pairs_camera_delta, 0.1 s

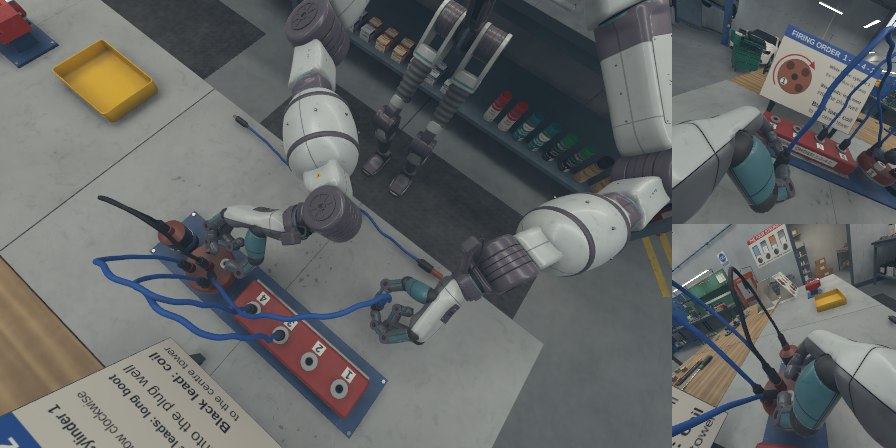R -227 72 591, -59 74 33, -71 -67 22, 12, tips 24 35 133, 26 81 135, 9 54 93. L 77 166 605, -82 -2 57, 24 -92 32, 6, tips 24 -39 133, 27 -75 136, 9 -56 78. Base. Camera 719, 8 -33 -94

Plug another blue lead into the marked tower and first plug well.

R: position x=+0 y=+0 z=+0 grip=+1 thumb thumb_x=+0 thumb_y=-1 thumb_z=+0 index index_x=+0 index_y=-1 index_z=+0 middle middle_x=+0 middle_y=+0 middle_z=+1 | L: position x=-7 y=+17 z=-18 rotation rx=+0.5 ry=-0.1 rz=+0.0 grip=-6 thumb thumb_x=+1 thumb_y=-6 thumb_z=-2 index index_x=+1 index_y=+6 index_z=-3 middle middle_x=+0 middle_y=+0 middle_z=+0 | base forward=+0 left=+0 turn_left=+0.0
